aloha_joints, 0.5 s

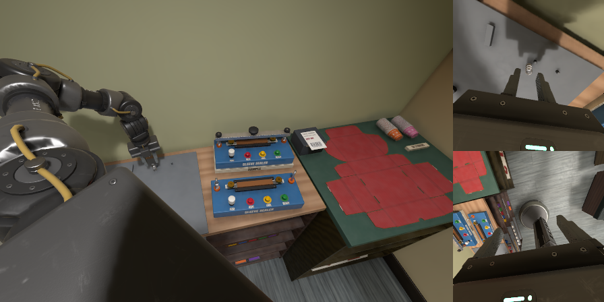R joints 154 42 -119 129 -75 45 -152, 369 -290 1365, 0 0 -100, -61 -79 0, 110. L joints 77 84 -117 90 -50 -1 -20, 311 638 921, 0 0 -100, 90 -44 0, 33. Torso joints 900. Head 40 49. Camera 110 50 1594, 51 42 -75, 64 -77 0
[1.347, 1.464, -2.047, 1.577, -0.872, -0.026, -0.348, 0.30, 2.681, 0.731, -2.078, 2.251, -1.312, 0.792, -2.646, 1.00, 0.900, 0.691, 0.851]

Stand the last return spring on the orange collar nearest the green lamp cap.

[1.257, 1.404, -2.074, 1.511, -0.757, -0.006, -0.339, 0.30, 2.681, 0.731, -2.078, 2.251, -1.312, 0.791, -2.646, 1.00, 0.901, 0.690, 0.851]
